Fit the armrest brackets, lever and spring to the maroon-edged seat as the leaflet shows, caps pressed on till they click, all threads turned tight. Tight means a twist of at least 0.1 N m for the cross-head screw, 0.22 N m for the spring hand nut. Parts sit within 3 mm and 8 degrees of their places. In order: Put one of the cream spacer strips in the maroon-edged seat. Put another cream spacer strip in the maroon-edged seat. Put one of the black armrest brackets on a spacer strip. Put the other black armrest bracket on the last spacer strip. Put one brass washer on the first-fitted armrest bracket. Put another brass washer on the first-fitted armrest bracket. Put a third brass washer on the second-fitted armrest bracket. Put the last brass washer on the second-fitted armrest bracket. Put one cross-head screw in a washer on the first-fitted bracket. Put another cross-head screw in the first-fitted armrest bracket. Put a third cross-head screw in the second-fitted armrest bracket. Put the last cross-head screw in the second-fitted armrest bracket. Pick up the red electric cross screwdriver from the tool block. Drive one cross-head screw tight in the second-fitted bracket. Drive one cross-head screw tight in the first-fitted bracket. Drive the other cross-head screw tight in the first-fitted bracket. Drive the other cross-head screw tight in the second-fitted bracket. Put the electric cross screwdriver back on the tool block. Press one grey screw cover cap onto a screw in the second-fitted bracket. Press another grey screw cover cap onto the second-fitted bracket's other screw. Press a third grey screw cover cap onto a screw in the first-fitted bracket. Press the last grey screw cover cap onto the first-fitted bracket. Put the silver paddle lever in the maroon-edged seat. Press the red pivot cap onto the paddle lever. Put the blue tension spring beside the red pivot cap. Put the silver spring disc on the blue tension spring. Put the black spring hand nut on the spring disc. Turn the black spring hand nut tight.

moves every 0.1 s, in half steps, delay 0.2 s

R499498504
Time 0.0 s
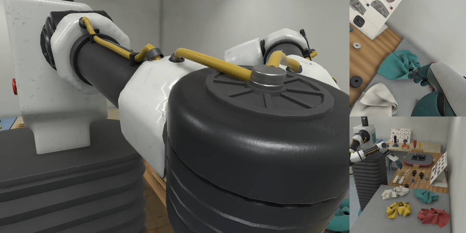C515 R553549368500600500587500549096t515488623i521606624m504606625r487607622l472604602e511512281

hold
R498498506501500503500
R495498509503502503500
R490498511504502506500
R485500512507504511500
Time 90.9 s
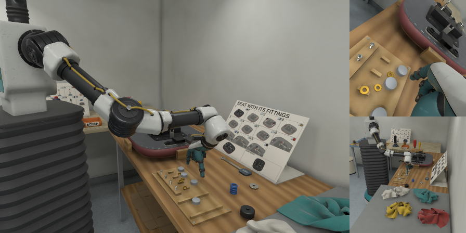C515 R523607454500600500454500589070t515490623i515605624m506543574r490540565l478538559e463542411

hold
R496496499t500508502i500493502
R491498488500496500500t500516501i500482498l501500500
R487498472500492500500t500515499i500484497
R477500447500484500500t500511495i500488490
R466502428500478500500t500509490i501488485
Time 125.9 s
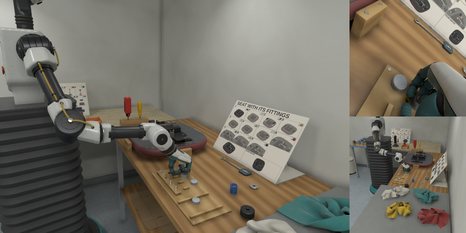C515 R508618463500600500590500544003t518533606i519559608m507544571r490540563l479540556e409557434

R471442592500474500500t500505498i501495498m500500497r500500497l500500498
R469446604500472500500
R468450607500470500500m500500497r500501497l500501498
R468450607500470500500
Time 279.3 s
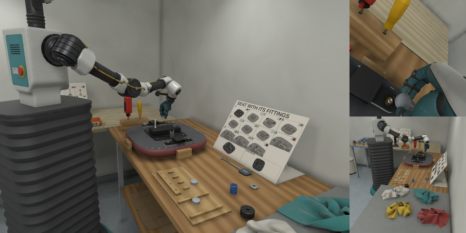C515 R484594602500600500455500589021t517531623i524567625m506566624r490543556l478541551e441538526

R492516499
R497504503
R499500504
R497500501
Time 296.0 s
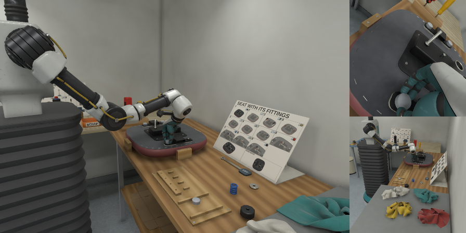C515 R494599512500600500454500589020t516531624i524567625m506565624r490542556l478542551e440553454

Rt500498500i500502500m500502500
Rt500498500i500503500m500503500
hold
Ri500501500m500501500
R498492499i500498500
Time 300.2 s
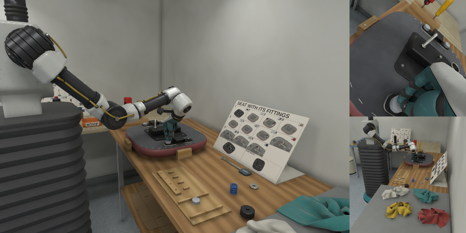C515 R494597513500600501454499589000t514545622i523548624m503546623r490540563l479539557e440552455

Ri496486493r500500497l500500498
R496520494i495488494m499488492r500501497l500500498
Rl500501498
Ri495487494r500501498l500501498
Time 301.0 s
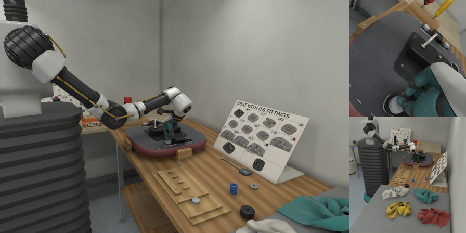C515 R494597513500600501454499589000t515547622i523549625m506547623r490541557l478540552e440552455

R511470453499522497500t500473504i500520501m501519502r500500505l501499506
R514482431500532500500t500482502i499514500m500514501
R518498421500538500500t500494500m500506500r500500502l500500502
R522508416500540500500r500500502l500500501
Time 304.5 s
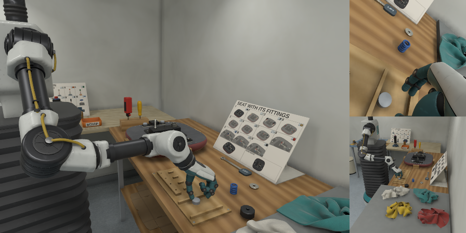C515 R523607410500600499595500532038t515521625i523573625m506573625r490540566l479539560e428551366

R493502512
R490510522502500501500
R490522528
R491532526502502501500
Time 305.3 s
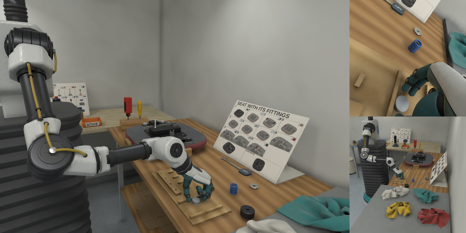C515 R521615415499600500595501531038t515521625i523573625m506573625r490540566l479539560e425559375

hold
hold
Rt500512500i500488500m500488500
Rt500509498i500496499m500497499r500500499l500500499
Rt501518496i499492498m500493498r500500497l500500497
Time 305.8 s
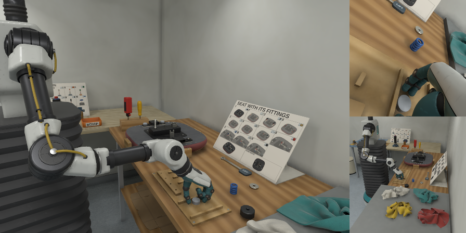C515 R521615415500600500595500531038t515520625i523573626m506573625r490540566l479539560e425559375

Rt502523493i499490497m500490496l501500497
Rt502519495i499488498r500500497
Ri499488497r500500497l501501497
R497492501
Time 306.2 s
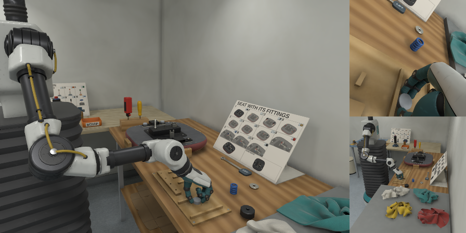C515 R521616415500600500595500531021t515530623i524566625m507566624r491540564l479539557e425559375

R497478501m499491497r500500497l500500498
R501460509498494499500t502519494i498490497r500500497l500500498
R508446526500486500500
R513440545500476500500r499501498l500501498
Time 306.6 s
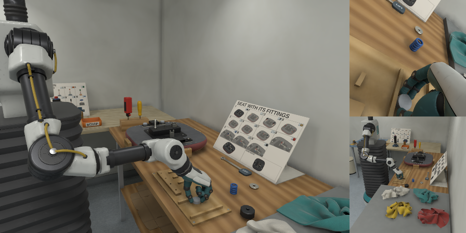C515 R521613415500600500595500531021t515530624i524565625m506565624r491540560l479540554e426557373

R519436560500466500500
R522434569500460500500
R521434571500460500500r500501499l500501499
R516444561500466500500
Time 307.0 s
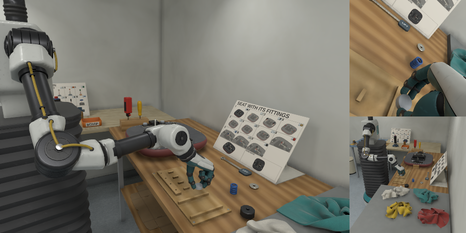C515 R524602425500600500587500549021t515530624i524565625m506565624r490541558l479541552e433556377

R512458545500476500500
R506476525502486501500r500501499
R500488511
R499494502
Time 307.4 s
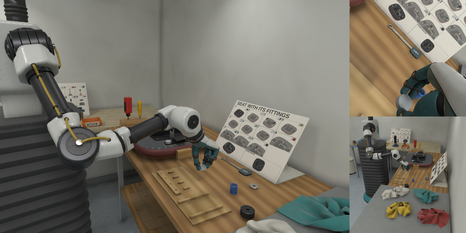C515 R528592436500600500575500566021t515530624i524565625m506565624r490541557l478542551e440556385

hold
hold
B500500501
B501500508
B503499520
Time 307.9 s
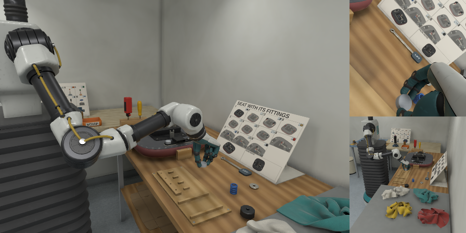C515 R528591436499600500574500567021t515530624i524565625m506565624r490542556l478542551e440556385

B505498534
B507497548
B508497558
B509497567
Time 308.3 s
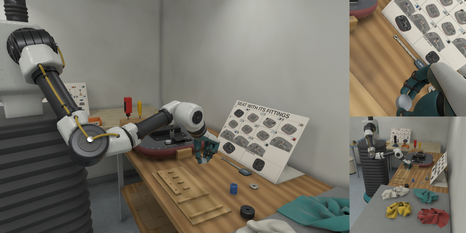C515 R530591449500600501569500572021t515530624i524565625m506565624r490542556l478542551e448556393

B510497572
B511496574
B510496571
B509497565
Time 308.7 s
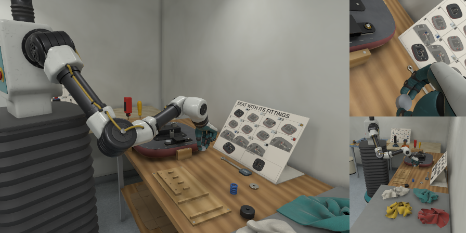C515 R532591483499600500553500585021t515530624i524565625m506565624r490542556l478542551e463556413

R496496499 B508498558
B507498548
B505498535
B503499520
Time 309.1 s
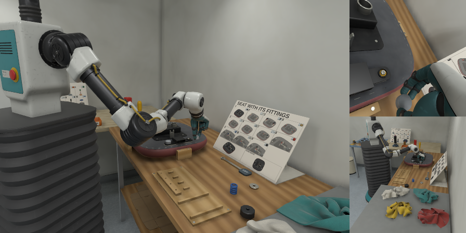C515 R527592515499600500536500593021t515530624i524565625m506565624r490542556l478542551e472556431

hold
hold
hold
hold
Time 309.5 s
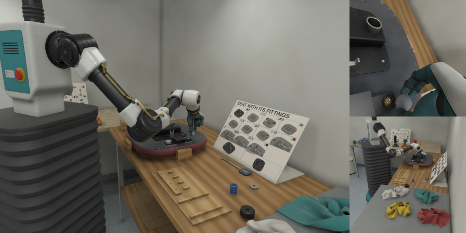C515 R524592524499600500531500595021t515530624i524565625m506565624r490542556l478542551e474556435

hold
R488508504
R478520507
R474530508
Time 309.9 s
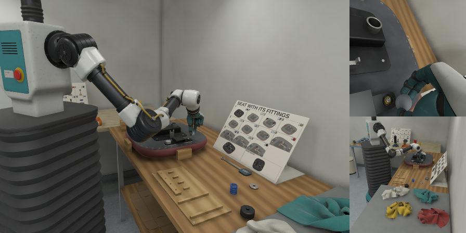C515 R524591523499600500531500595021t515530624i524565625m506565624r490542556l478542551e473556435

R478528507
R487520506
R497510503
R501504503
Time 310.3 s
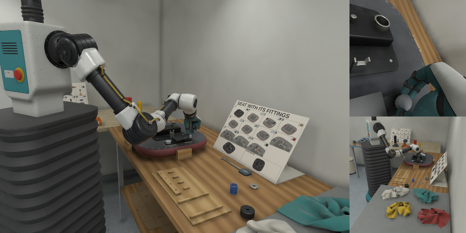C515 R520597525499600500531500595021t515530624i524565625m506565624r490542556l478542551e468560437

R502502501
R500502500
R498500499
hold
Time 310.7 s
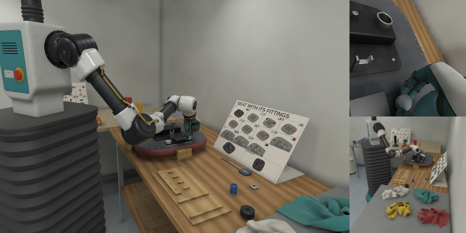C515 R520599525499600500531500595021t515530624i524565625m506565624r490542556l478542551e468560438

R498498499
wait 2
Rt501514496i499493498m500493497r500501500
Rt500505499i500498499m500498499
Rt500499500i500501500m500501500r500499500
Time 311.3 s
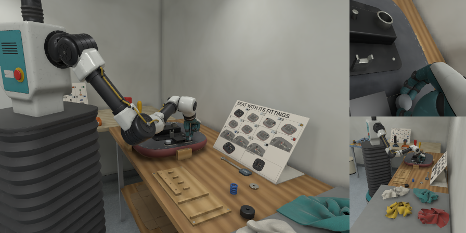C515 R520599525499600500531500595021t515530624i524565625m506565624r490542556l478542551e468560438

Rt500497500i500503500m500503500r500499500
Rt500497500i500503500m500503500
hold
R497496501t500498500r500499502l500499501
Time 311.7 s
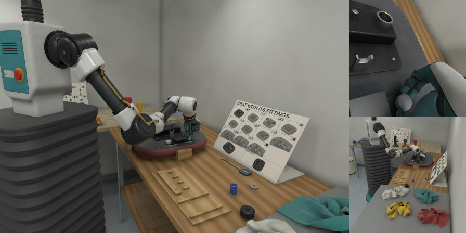C515 R521600525499600500531500595028t515526624i524569625m506569625r490542556l478542551e468560438

R497488501r500498503l501497503
R497480501r500499506l500498505
R500476500t500499500r500500504l500499503
R502478501r500499503l500500502
R502484501r500500502l501500502
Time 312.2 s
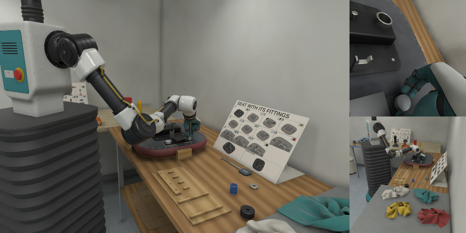C515 R521598525499600500531500595029t515525624i524569625m506569625r490540561l479539555e469560437

Rr500500502
Rr500500502l500500502
Rl500500502
Rr499500502
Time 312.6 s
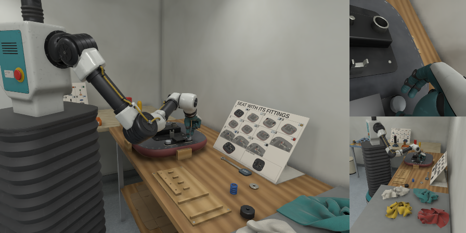C515 R521596525499600500531500595030t515524624i524569625m506569625r491539565l479539558e470559437

Rt500504500i500497500m500496500l500500501
Rr500501501
Rt500504500i500497500
Rt500504500i500497500m500496500
Ri500497500
Rt500503500i500497500m500496500
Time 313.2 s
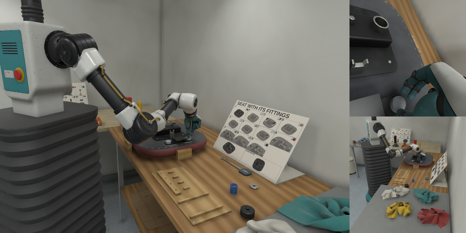C515 R521596525499600500531500595021t515529624i524565625m506564625r490540566l479539559e470559437

Rt500503500i500497500m500496500
Rt500504500i500496500
Rt500504500m500496500
Rt500504500i500496500m500496500
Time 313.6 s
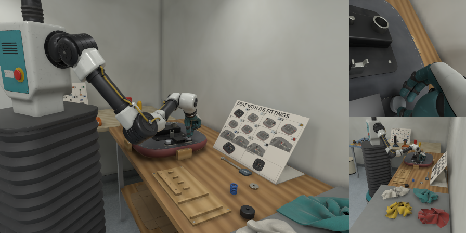C515 R521596525499600500531500595012t515533624i524561625m506559625r490540566l479539559e470559437

Rt500504500i500496500m500496500
Rt500504500i500496500m500496500
Rt500504500i500496500m500496500
Rt500504500i500496500m500496500
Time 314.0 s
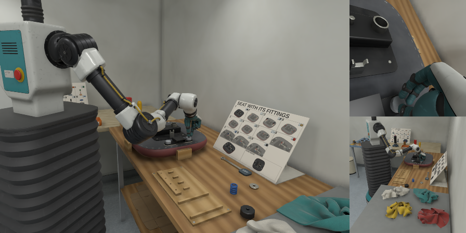C515 R521596525499600500531500595003t515538624i524556625m506555625r490540566l479539559e470559437

Rt500504500i500496500
Rt500503499i499499500
Rt501514495i498494498m500493497r500500498l500500499
Rt503525488i497488495m499488493r500500497l501500497
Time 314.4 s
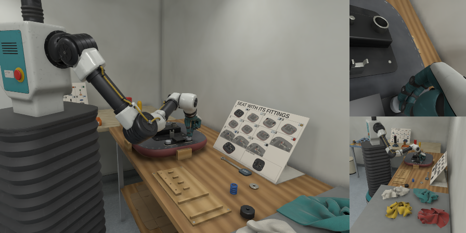C515 R521596525499600500531500595000t515542624i524553625m506552625r490540566l479539559e470559437

R498500499t503527486i497486494m498487492r500500497
R498504499t502518492i498491496m498491495r500500497l501501497
R496510499t500508496i498496498m497496498r500500497l501501497
R496512501t499500500i499500500m498500501r500500497
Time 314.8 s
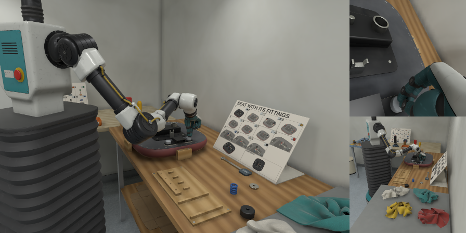C515 R521596525499600500531500595000t517545623i525551625m508550624r490540563l479539556e470559437

R498516499t500500499i500501500r500500497l500500498
R498520499498500499500t501512495i498495498m500495497r499501498l499501499
R499522497t503525487i497489495m499489493
R499522497t504531483i496486493m499486491r500501499l500501499
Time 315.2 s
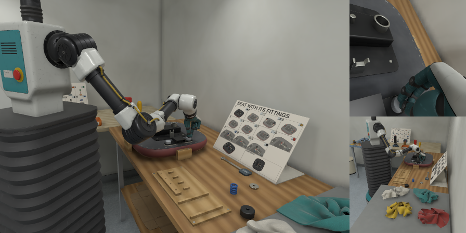C515 R521597526500600501531499595000t515543623i524551624m506549624r490540559l479540553e469560438

Rm498487492r500501498l500501498
Ri495487494
Rt504528485r500501498
R496518494r500501499
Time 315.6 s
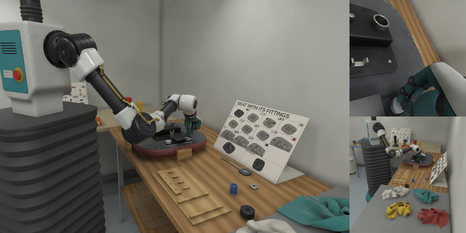C515 R521597526501600501531498595000t515547622i525549623m506548623r490542557l478542552e469560438

R498506495r500501499
R499490496m499487492
R499476497
R497464501i496485493
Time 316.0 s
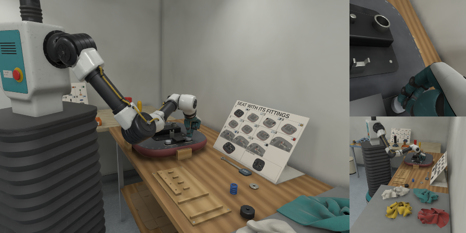C515 R521597525500600500531500595000t515548622i524551625m506548624r490543556l478542551e469559438

R495470502
Rt504526484
Rt503519489i499487494m499491495r500501498l500501498
Rt502511494i501491497m499495498
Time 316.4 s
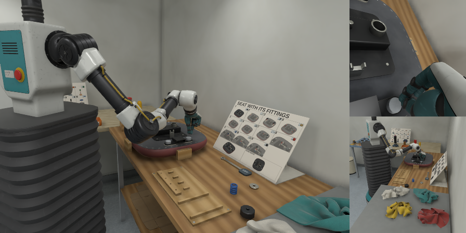C515 R521592526500600500531500595000t515548622i521553626m505548624r490543556l478542551e471558437

Rt501502498i502496499m500499500r499501498l500501498
Rt500500499i501501501
R498496499t499488503i501514504m500496494
Rt498471505i499534503m500491478r500499502l500499501
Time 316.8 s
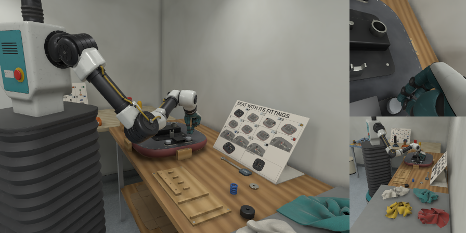C515 R521592526500600500531500595000t515547621i525552626m504548624r490544554l477543549e471558437

Rt496455503i496541499m501494462r500498506l501499503
Rt496453498i493533496m501502463r501497510l502497509
Rt501468496i495522495m500505479r500498506l502496507
Ri495515495l501498506
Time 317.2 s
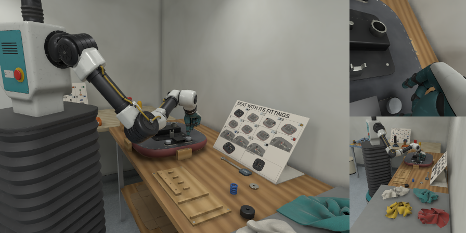C515 R521592526500600500531500595047t512504626i521591628m505540585r490541560l478541553e471558437

Rt502493499m500501496r500500502l500500503
Rl500500502
Rr500500502l500500501
Rr500500502
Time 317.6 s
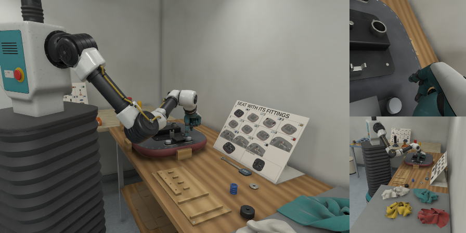C515 R521592526500600500531500595071t514486622i516602625m505544575r490540564l479539559e471558437

Rt500507502i499498501
R506498494500504500500t501517501i499489500m501500499
R518502485500510500500t501517500
R541508468500518500500t501512496i500490495
R559512455501526498500t500510490i500489485
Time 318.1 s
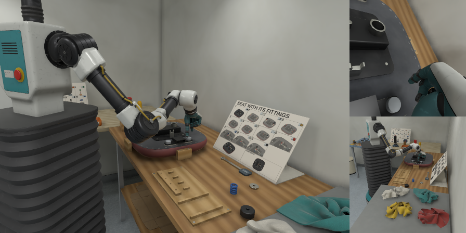C515 R523592524500600500534500594051t515502624i515591626m506544574r490540566l479539559e472558436

R573516444501532498500t500511484i501489483
R577518440500534500500t500510487i501491488
R582518438500536500500t501511492i501490496
R579518439500536500500t501510497i501490499
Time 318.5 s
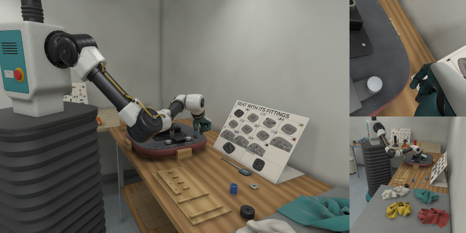C515 R537596514500600500553500585030t516516609i516577608m506544574r490540566l479539559e476553429

R581518440501536498500t501504499i501495500
R579518439501536498500i500496500
R581518440499536497500t500499500i500498500
R581518440499536497500t500502500
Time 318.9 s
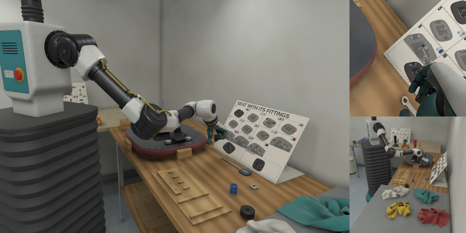C515 R554601501499600500572500569018t517523606i517568608m506544574r490540566l479539559e479549427

R576520442499534497500t500504500
R568524446500532500500t500501500i500498500
R550526461500524500500t500502499i500496498m500500499r500500499l500500499
R527524478499516497500t501500500i500499500m500499500r499500500l501500500
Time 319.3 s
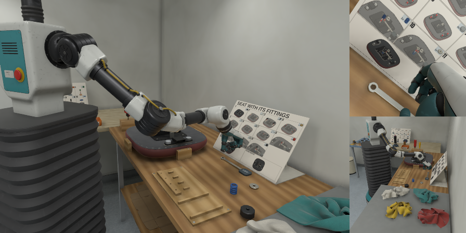C515 R570606489499600500587500549015t517526606i517566608m506544574r490540566l479539559e482547433

R510514491t501502500i500501500r500500501l500500501
Rm500500501r500500501l500500501
R498496499500500500500
R496496501
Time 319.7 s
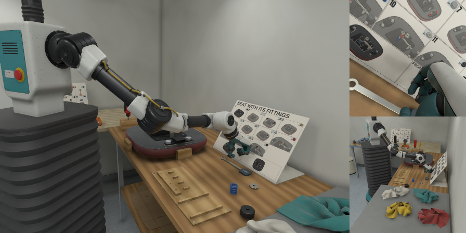C515 R575609486500600500590500543012t518527606i518566607m506543574r490540566l479539560e482548437

hold
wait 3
R496494501
hold
hold
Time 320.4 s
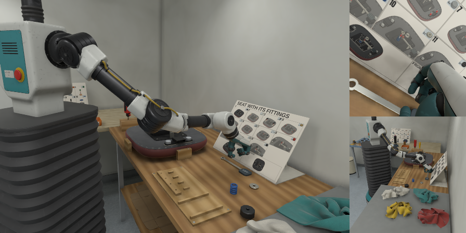C515 R574610486500600500590500543012t518528606i518566607m506543575r490540566l479539560e482548437

hold
R495506502t500501500i500499500
R491516507500498500500t500504499i500497499m500500498r500500498l500500499
R484532515500496500500t500501500i500499500m500500499r500500499
R483540517500496500500t500504499i501496499m500500498r500500498l501501498
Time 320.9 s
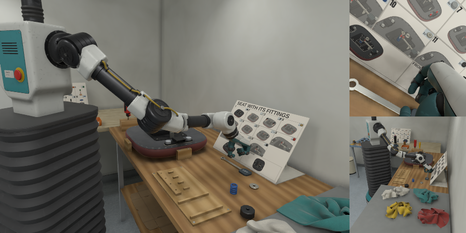C515 R574611486500600500590500543011t518528606i518566607m506543575r490540566l479539560e482548438

R485540512500496500500t500499500i500499500m500500501r500500501l501500500
R494530506t500499501i500501501
R496524501l500500501
R496518501
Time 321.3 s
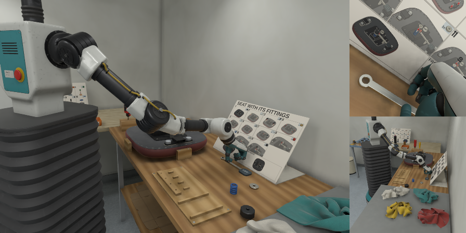C515 R572619489499600500589500546008t518531605i518563607m506543573r490540565l479539559e480550444

hold
R496500499
hold
hold
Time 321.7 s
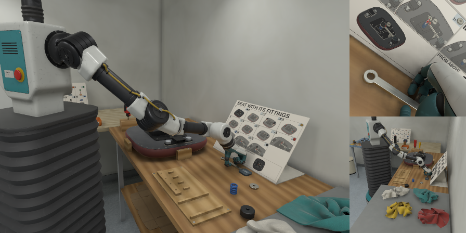C515 R572622489500600500589500546010t518529607i518565608m506543574r490540566l479539559e480550447

Rt500505500i500495500
hold
hold
Rt500498500i501496501
Rt500497500i501496501
